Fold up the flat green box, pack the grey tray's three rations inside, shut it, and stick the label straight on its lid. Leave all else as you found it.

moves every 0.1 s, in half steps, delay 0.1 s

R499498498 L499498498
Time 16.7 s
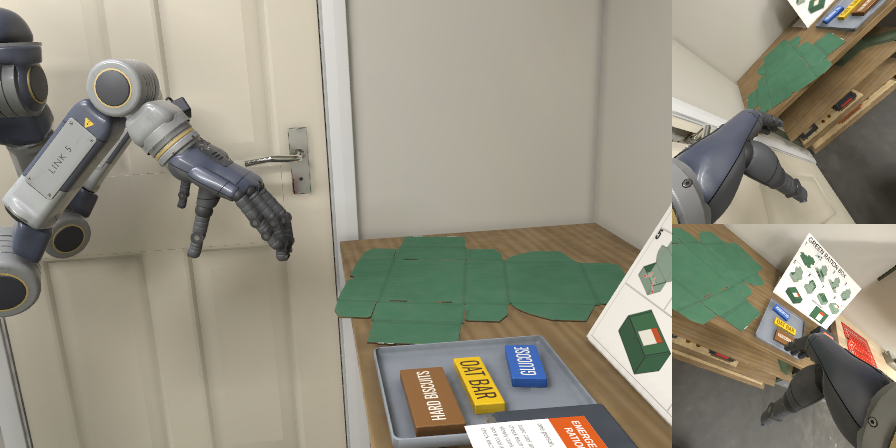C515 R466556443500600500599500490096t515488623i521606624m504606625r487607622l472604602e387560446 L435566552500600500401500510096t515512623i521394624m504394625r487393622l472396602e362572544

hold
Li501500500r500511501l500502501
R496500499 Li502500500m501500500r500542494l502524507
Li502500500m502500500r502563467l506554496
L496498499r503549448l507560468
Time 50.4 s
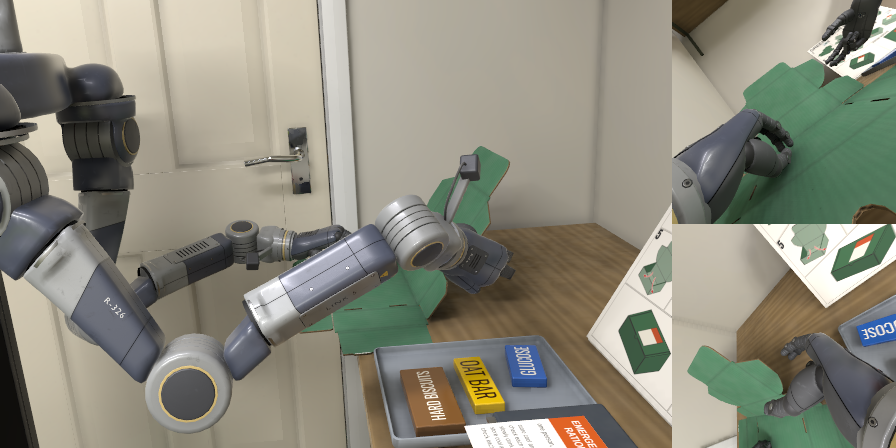C515 R545570477500519598585551490075t515502625i524591626m506592625r490540566l478539559e455584412 L505600535572568489433573510000t516455620i524440626m506441625r490460566l479461560e394599499

R484508500468490487500t501511500i500495500m500494500r500500499l501500499
R482508499468490487500t500503500i500497500m500496500r500500501l501500500
R481508501468490487500i500497500r500500501
R483508502466490487500t500503500i500499500m500497500 Lt501545504
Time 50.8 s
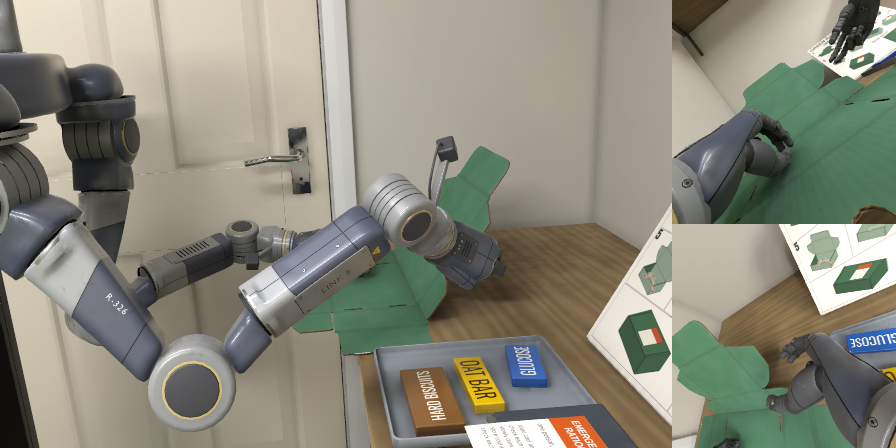C515 R541573476496542591591540485062t515509625i524586626m506585625r490540566l479539559e456583409 L505600535572568489433573511000t515456621i524440626m506441625r490460566l479461560e394599499

R483508502466490487500t501517498i499492499m500492498r500500497l500500498
R481508501468490489500t500499500i500501500m501500500r500500499l499500500
R481508501468490489500t500495500i500501500l500500501
R481508503468490487500m500504501r500500501
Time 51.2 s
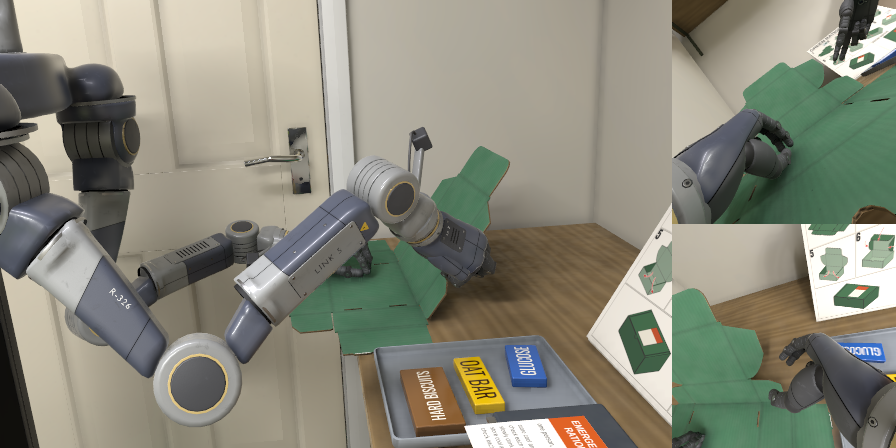C515 R537575475495564577595527484054t515514625i523584626m506582625r490540565l478539559e457582408 L505600535572568489433573511000t515456620i524440626m506441625r490460566l479461560e394600499

R481508503468490487500r500500501
R481510503468490487500 Lt502545505
R481510503468490487500
R481510503468492489500e506492493
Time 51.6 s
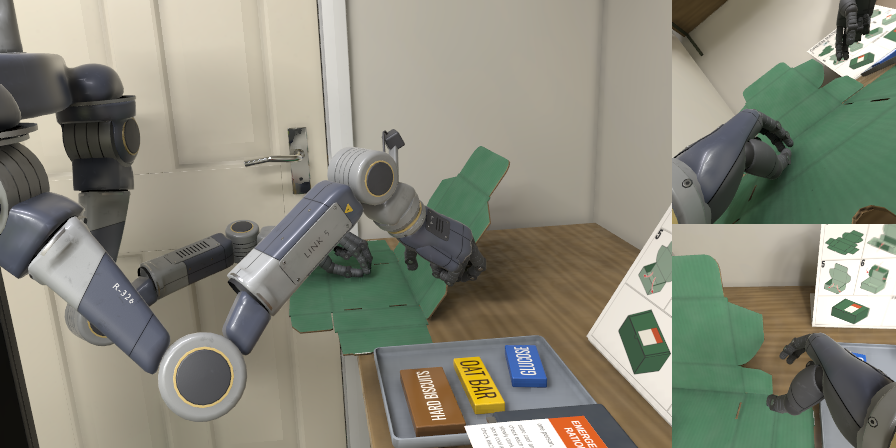C515 R533578475498581559598513486060t515510625i523584626m506584625r490540566l479539560e459580408 L505600535572568489432573511000t515456620i524440626m506441625r490460566l479461560e394600499

R481510503468492489500e508490494
R481510501468490487500
R479510502468490487500
R479512502468490487500
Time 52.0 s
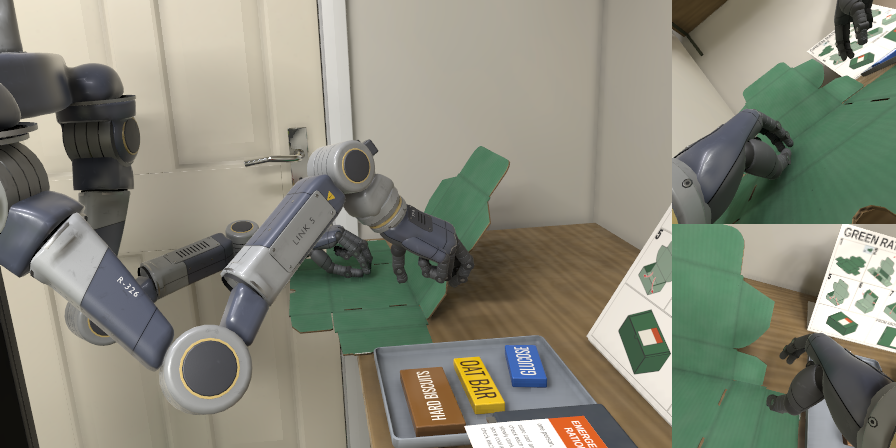C515 R528581474504594535600499492060t515509625i523584626m506584625r490540566l479539560e460579407 L505600535572568489432573511000t515456620i524440626m506441625r490460566l479461560e394599499

R480512505468490489500
R481512503468490489500
R482512504470490488500
R491520504474492491500
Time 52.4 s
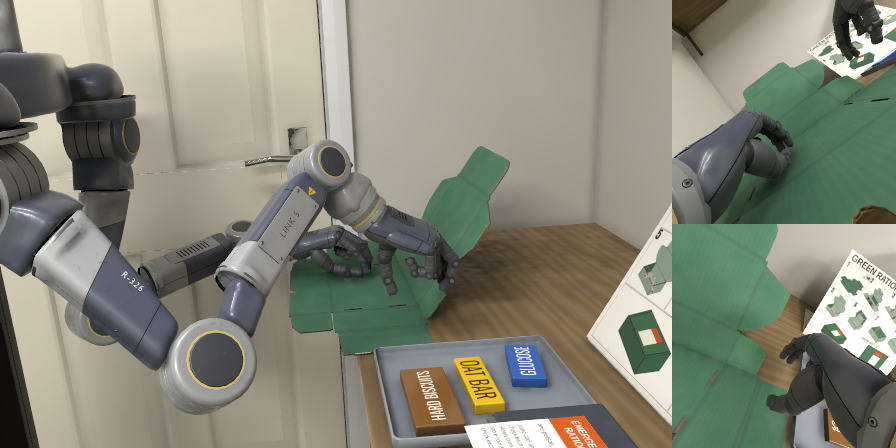C515 R524584473512599513599488501060t515509625i523584626m506584625r490540566l479539560e460578407 L505600535572568489432573511000t515456620i524440626m506441625r490460566l479461560e394599499

R501524504479494492500 Lt503545506
R515530506485496494500
R527536507492498498500
R536540506496498499500e504496501
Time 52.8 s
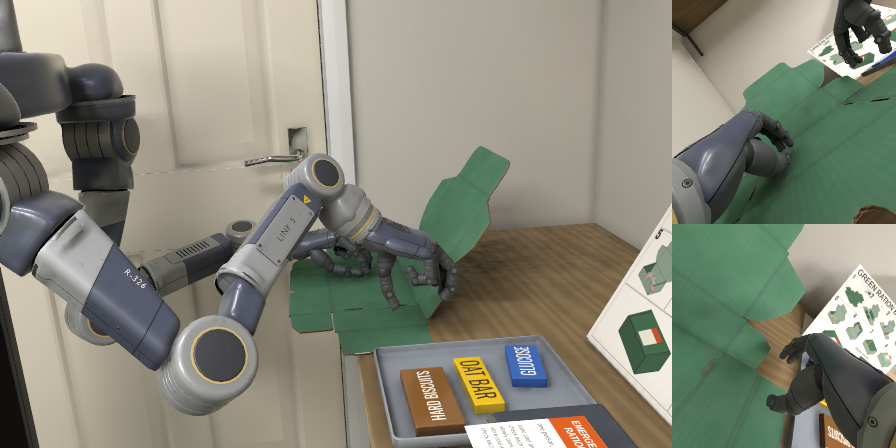C515 R526589474516599502599484506060t515509625i523584626m506584625r490540566l479539560e461578408 L505600535572568489433573511000t515456620i524440626m506441625r490460566l479461560e394599499

R540542507e504496501
R529530506
R512512503
hold
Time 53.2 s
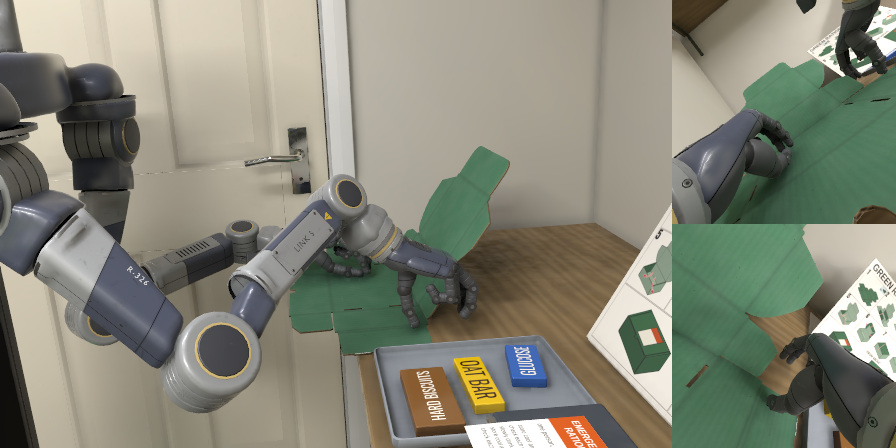C515 R533597475516599501598484507060t515509625i523584626m506584625r490540566l479539560e461578409 L505600535572568489433573511000t516456620i524440626m506441625r490460566l479461560e394599499

hold
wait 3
R501502502
hold
hold
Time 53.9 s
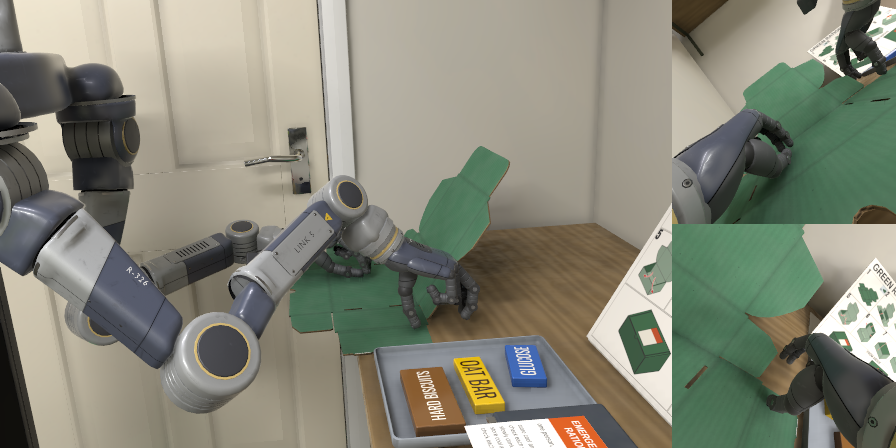C515 R533597475516599501598484507060t515509625i523584626m506584625r490540566l479539560e461578409 L505600535572568489433573511000t516456620i524440626m506441625r490460566l479461560e394599499

R498498529
R494496552
R482490545
R468480525
